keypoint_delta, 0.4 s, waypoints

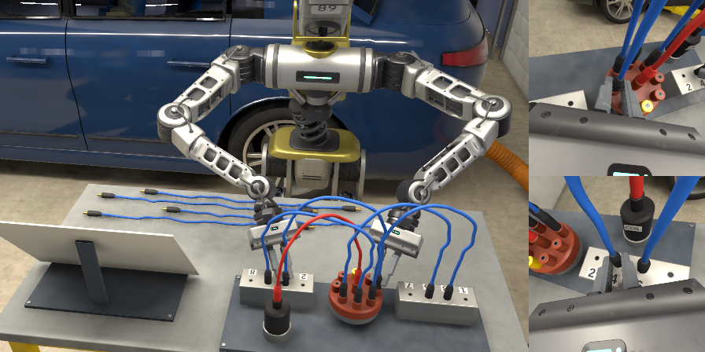R 42 875 859, 25 66 -71, -95 3 -31, 15. L 251 855 828, -41 65 -64, -85 -1 53, 15. Base. Camera 970, 0 57 82, 100 0 0

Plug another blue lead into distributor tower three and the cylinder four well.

R500500500509499503490499497 L500499501487500508512500492
